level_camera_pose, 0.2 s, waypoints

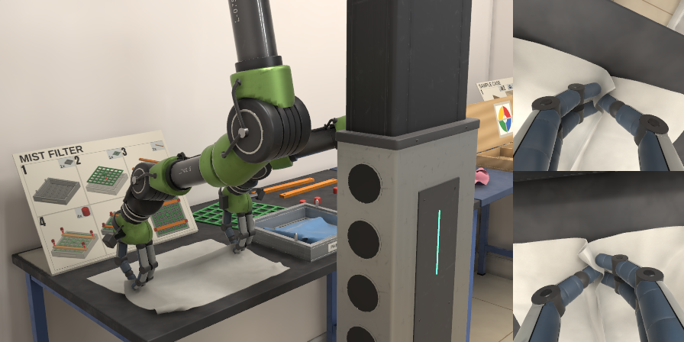R -60 527 1411, 0 100 0, 69 0 -73, 0, tips 0 -5 145, 12 5 146, -12 7 147. L -267 528 1216, 0 100 1, -85 0 53, 0, tips 0 7 145, 12 -6 146, -12 -5 146. Base. Camera 559, -1 24 97, 100 3 0
R485632603500600500569500427000t500500500i500500500m500500500 L433632554500600501415500553000t500500500i500500500m500500500 B500500500

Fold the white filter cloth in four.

R485625603t500524485i500481491m500480490 L434625554t500477486i500518490m500518490
